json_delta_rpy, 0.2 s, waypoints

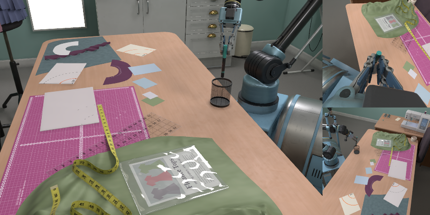R 332 332 232, -18 62 -76, 96 28 -1, 12. Camera -61 1404 614, 47 -73 -50, -84 -54 0

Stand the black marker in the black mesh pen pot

{"arm": {"position": {"x": -0.2, "y": -0.9, "z": -36.5}, "rotation": {"roll": -0.1, "pitch": -0.1, "yaw": 0.0}, "grip": 0.00}}
